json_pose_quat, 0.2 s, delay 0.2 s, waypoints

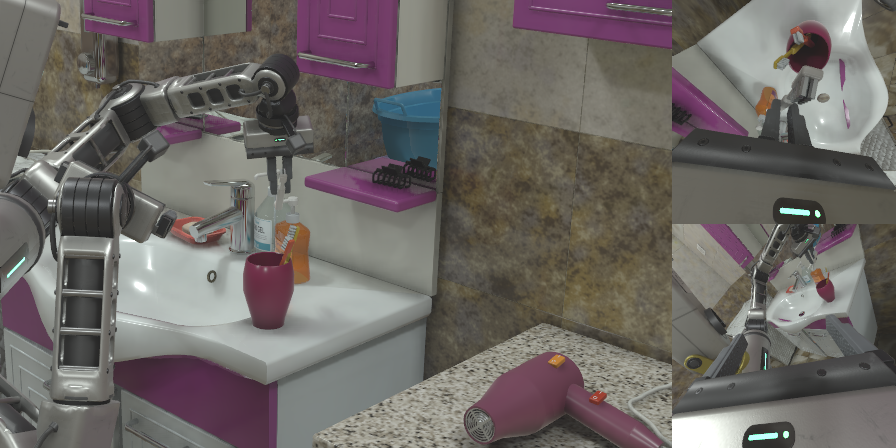R 287 -102 377, -7 97 -22, 90 -4 -43, 110. L 426 445 244, 1 32 -95, -98 -21 -8, 11. Camera 595 -1391 762, -4 95 -30, 100 5 3
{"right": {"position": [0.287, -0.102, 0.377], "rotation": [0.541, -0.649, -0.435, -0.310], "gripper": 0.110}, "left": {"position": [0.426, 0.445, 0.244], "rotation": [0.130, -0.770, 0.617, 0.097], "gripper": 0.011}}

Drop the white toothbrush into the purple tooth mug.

{"right": {"position": [0.287, -0.102, 0.376]}, "left": {"position": [0.411, 0.417, 0.239], "rotation": [0.090, -0.781, 0.617, 0.021], "gripper": 0.000}}
